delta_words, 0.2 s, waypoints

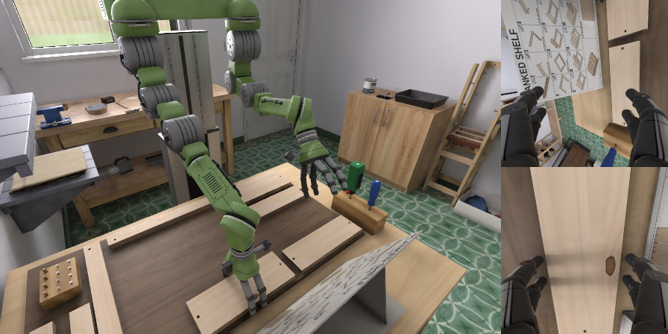R -27 666 446, 0 100 0, 58 0 -82, 122, tips 18 -69 146, 18 69 146, -18 69 146, -18 -69 146. L 210 450 610, 27 78 -57, -32 63 70, 123, tips 18 70 147, 18 -70 147, -18 -70 147, -18 70 147. Base. Camera 700, -1 52 86, 100 1 0

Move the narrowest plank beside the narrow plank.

R left 1 up 18 away 1 open 1t500499500i500500500m500500500r500499500 L left 35 down 56 away 67 tipaway 9 ccw 2 tipleft 6 close 24t500487500i500512500m500512500r500488500 B500500500
